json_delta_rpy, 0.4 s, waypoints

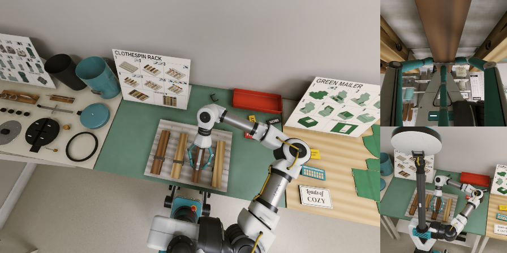R 348 -16 880, -71 1 -71, -37 -85 37, 34, tips 0 -33 200, 30 18 199, -1 1 198. Base. Camera 282 5 1634, 35 7 -93, 18 -98 0

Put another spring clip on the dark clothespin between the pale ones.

{"arm": {"position": {"x": -0.7, "y": -0.1, "z": -0.7}, "thumb": {"thumb_x": 0.0, "thumb_y": -0.9, "thumb_z": 0.0}, "index": {"index_x": 0.3, "index_y": 0.1, "index_z": -0.6}, "middle": {"middle_x": 0.5, "middle_y": 0.1, "middle_z": 0.1}}, "base": {"forward": -0.2, "left": -0.2, "turn_left": 0.0}}
